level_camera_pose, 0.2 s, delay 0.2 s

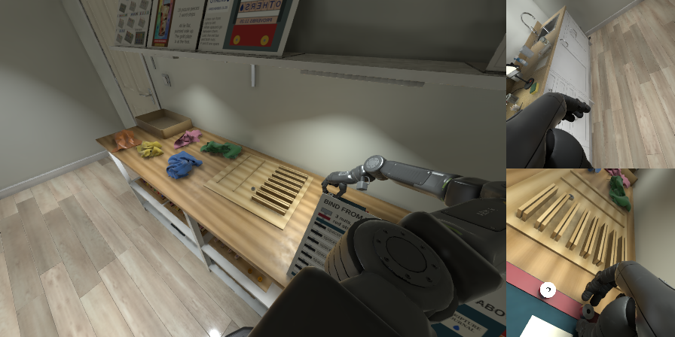R 345 555 513, 0 100 0, -75 0 66, 24, tips 15 27 124, 24 66 125, 6 67 126, -10 40 64, -21 40 58. L -475 278 -137, 0 100 0, 96 0 -29, 96, tips 15 12 123, 21 -106 124, 4 -106 125, -13 -107 122, -28 -104 102. Base. Head -43 39. Camera 622, 0 62 78, 100 0 0
R586639378500600500425500566024t500500500i500500500m500500500r500500500l500500500 L381570216500600500596500471096t500500500i500500500m500500500r500500500l500500500 B500500500 E500500

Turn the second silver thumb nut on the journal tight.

R586639378500600500409500542012t500505500i500494500m500492500r500500501l500500501 L381569216 E501500
